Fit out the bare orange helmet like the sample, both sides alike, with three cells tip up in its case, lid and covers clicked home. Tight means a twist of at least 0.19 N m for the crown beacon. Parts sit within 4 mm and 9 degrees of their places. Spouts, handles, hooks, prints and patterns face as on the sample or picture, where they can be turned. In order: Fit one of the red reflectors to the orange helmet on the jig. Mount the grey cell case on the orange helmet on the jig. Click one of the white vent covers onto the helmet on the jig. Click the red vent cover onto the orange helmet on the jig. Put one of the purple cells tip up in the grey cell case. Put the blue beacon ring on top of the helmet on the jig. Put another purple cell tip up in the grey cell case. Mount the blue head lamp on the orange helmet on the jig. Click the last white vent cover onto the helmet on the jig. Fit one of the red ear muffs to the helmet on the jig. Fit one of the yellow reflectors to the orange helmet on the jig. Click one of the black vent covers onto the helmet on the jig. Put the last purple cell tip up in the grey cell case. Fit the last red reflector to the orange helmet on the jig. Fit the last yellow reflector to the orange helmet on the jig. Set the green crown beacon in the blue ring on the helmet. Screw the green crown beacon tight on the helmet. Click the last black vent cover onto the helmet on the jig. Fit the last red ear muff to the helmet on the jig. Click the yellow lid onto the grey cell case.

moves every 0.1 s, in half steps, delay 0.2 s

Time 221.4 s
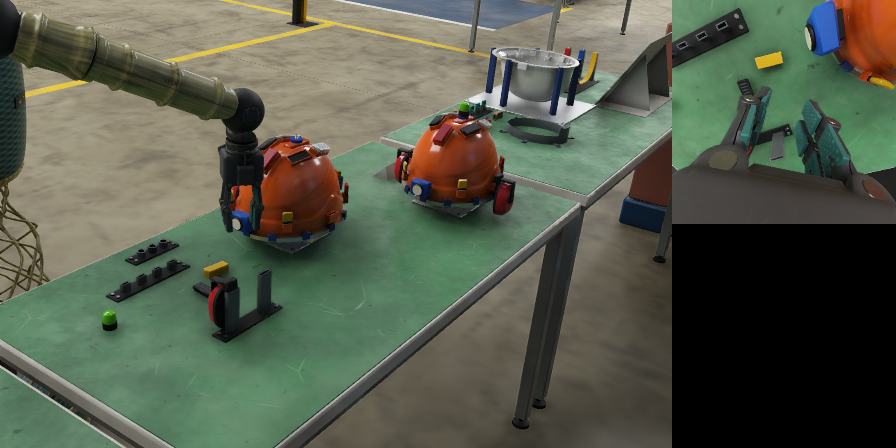C525 R456676626500600500596500530043e355572571

R409528426500490500500
R408528423499490502500
R408528423499490502500e394558436
R409528426498490501500e389572438
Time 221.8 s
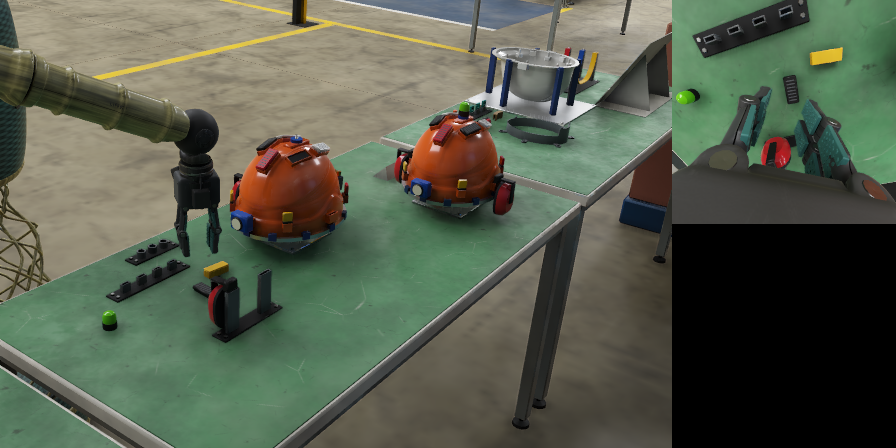C525 R436682609501600500593499537043e334579555

R415526427498490501500
R422524431499490502500
R428522439499492502500
R436518448498494501500
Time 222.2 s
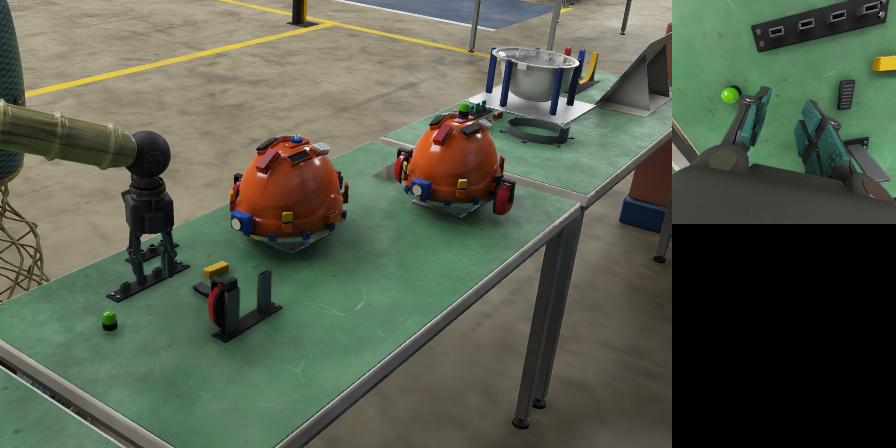C525 R417688593501600500590499544043e309597543

R450514458498494501500
R465512471
R480506482
hold
